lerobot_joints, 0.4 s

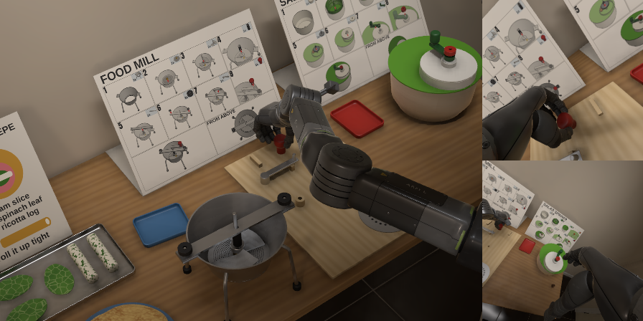R joints 137 13 -69 82 -91 111 -111, 436 -10 442, 0 0 -100, 100 0 0, 96, tips 15 -12 123, 21 106 124, 4 106 125, -13 107 122, -28 104 102. L joints 110 40 -120 62 86 -42 41, 709 352 50, 2 -4 -100, -98 -19 -2, 26, tips 15 -24 124, 21 -64 125, 4 -65 125, -12 -60 121, -27 -62 110. Torso joints 197. Base. Camera -566 945 1350, 67 -26 -70, -41 -91 -6
{"right_j1.pos": 137.1, "right_j2.pos": 13.5, "right_j3.pos": -69.0, "right_j4.pos": 82.0, "right_j5.pos": -91.3, "right_j6.pos": 111.5, "right_j7.pos": -111.5, "right_grip.pos": 100, "right_thumb_x.pos": 15.0, "right_thumb_y.pos": -12.0, "right_thumb_z.pos": 123.1, "right_index_x.pos": 21.1, "right_index_y.pos": 105.6, "right_index_z.pos": 124.2, "right_middle_x.pos": 4.0, "right_middle_y.pos": 106.2, "right_middle_z.pos": 125.3, "right_ring_x.pos": -12.5, "right_ring_y.pos": 106.7, "right_ring_z.pos": 121.6, "right_little_x.pos": -28.2, "right_little_y.pos": 104.4, "right_little_z.pos": 102.2, "left_j1.pos": 110.2, "left_j2.pos": 39.9, "left_j3.pos": -119.9, "left_j4.pos": 61.7, "left_j5.pos": 86.1, "left_j6.pos": -42.3, "left_j7.pos": 41.3, "left_grip.pos": 27, "left_thumb_x.pos": 14.8, "left_thumb_y.pos": -24.0, "left_thumb_z.pos": 124.2, "left_index_x.pos": 21.4, "left_index_y.pos": -64.5, "left_index_z.pos": 125.3, "left_middle_x.pos": 4.5, "left_middle_y.pos": -65.4, "left_middle_z.pos": 125.2, "left_ring_x.pos": -12.2, "left_ring_y.pos": -59.6, "left_ring_z.pos": 121.3, "left_little_x.pos": -27.4, "left_little_y.pos": -61.7, "left_little_z.pos": 109.5, "t1.pos": 196.5, "forward.pos": 0.0, "left.pos": 0.0, "turn_left.pos": 0.0}

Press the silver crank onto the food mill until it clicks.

{"right_j1.pos": 137.0, "right_j2.pos": 13.4, "right_j3.pos": -69.0, "right_j4.pos": 81.9, "right_j5.pos": -91.3, "right_j6.pos": 111.5, "right_j7.pos": -111.5, "right_grip.pos": 100, "right_thumb_x.pos": 14.9, "right_thumb_y.pos": -11.9, "right_thumb_z.pos": 123.1, "right_index_x.pos": 21.1, "right_index_y.pos": 105.6, "right_index_z.pos": 124.3, "right_middle_x.pos": 3.9, "right_middle_y.pos": 106.2, "right_middle_z.pos": 125.3, "right_ring_x.pos": -12.6, "right_ring_y.pos": 106.7, "right_ring_z.pos": 121.6, "right_little_x.pos": -28.2, "right_little_y.pos": 104.3, "right_little_z.pos": 102.2, "left_j1.pos": 110.1, "left_j2.pos": 39.8, "left_j3.pos": -119.7, "left_j4.pos": 61.4, "left_j5.pos": 86.3, "left_j6.pos": -42.4, "left_j7.pos": 40.9, "left_grip.pos": 26, "left_thumb_x.pos": 14.8, "left_thumb_y.pos": -22.9, "left_thumb_z.pos": 124.2, "left_index_x.pos": 21.3, "left_index_y.pos": -65.5, "left_index_z.pos": 125.3, "left_middle_x.pos": 4.4, "left_middle_y.pos": -66.4, "left_middle_z.pos": 125.2, "left_ring_x.pos": -12.2, "left_ring_y.pos": -60.6, "left_ring_z.pos": 121.3, "left_little_x.pos": -27.4, "left_little_y.pos": -62.7, "left_little_z.pos": 109.5, "t1.pos": 196.5, "forward.pos": -0.1, "left.pos": 0.0, "turn_left.pos": 0.0}
